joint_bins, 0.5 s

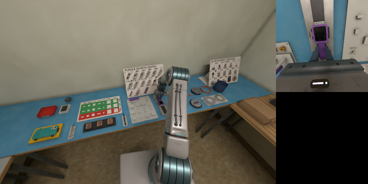R joints 19 58 6 80 -8 43 -16, 645 -158 24, 0 0 -100, -11 99 0, 21. Torso joints 580. Base. Camera 5 140 770, 71 -9 -70, -13 -99 0

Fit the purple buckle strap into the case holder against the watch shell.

128 128 128 128 128 128 128 84 128 128 128 128
